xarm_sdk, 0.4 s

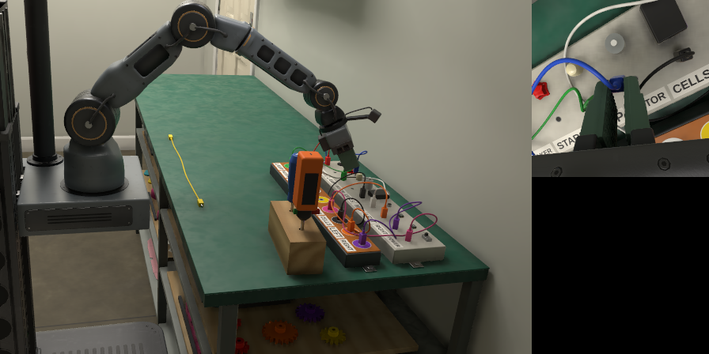R 666 -118 97, 46 -16 -87, -33 -94 0, 11. Base. Camera 41 -1372 576, 29 89 -36, 96 -28 8
arm.set_servo_cartesian([666.2, -118.0, 96.7, -179.9, -29.4, -19.4])
arm.set_gripper_position(98)
base.move(0.0, 0.0, 0.0)

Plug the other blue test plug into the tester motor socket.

arm.set_servo_cartesian([663.2, -118.6, 83.8, -179.9, -29.4, -33.1])
arm.set_gripper_position(0)
